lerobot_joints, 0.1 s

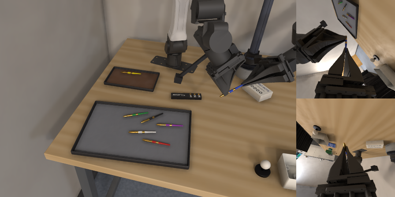R joints 35 4 103 54 56 -86, 330 -43 927, -9 62 -78, -82 -49 -29, 5. L joints 51 -24 147 -12 100 58, 291 8 949, 72 -60 -36, 15 64 -76, 3. Camera 958 11 1398, -69 -33 -64, -43 90 0
{"right_j1.pos": 34.5, "right_j2.pos": 4.2, "right_j3.pos": 102.7, "right_j4.pos": 53.6, "right_j5.pos": 55.8, "right_j6.pos": -85.8, "right_grip.pos": 7, "left_j1.pos": 50.6, "left_j2.pos": -24.1, "left_j3.pos": 147.5, "left_j4.pos": -12.1, "left_j5.pos": 100.0, "left_j6.pos": 58.0, "left_grip.pos": 4}

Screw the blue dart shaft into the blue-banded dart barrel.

{"right_j1.pos": 34.5, "right_j2.pos": 4.2, "right_j3.pos": 102.7, "right_j4.pos": 53.6, "right_j5.pos": 55.6, "right_j6.pos": -85.8, "right_grip.pos": 1, "left_j1.pos": 50.6, "left_j2.pos": -24.1, "left_j3.pos": 147.5, "left_j4.pos": -15.2, "left_j5.pos": 96.0, "left_j6.pos": 33.7, "left_grip.pos": 0}
